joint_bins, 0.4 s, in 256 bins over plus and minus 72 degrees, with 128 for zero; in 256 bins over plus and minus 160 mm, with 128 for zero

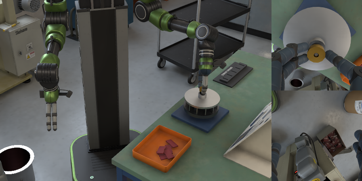R joints 10 -7 92 -3 -109 -5, 397 -283 73, 27 -5 -96, 96 -9 27, 126, tips 0 -75 146, 12 74 147, -12 74 147. L joints 32 -12 108 30 -69 128, 403 361 147, -1 0 -100, 96 -28 -1, 28, tips 0 23 144, 12 -22 146, -12 -21 146. Torso joints 810. Base. Camera 1739 -213 1084, -82 17 -55, 20 98 0

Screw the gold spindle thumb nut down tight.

128 128 128 128 128 128 255 128 128 128 128 128 128 128 128 128 132 132 125 141 111 98 12 128 112 121 128 140 124 128 139 123 128 128 128 128
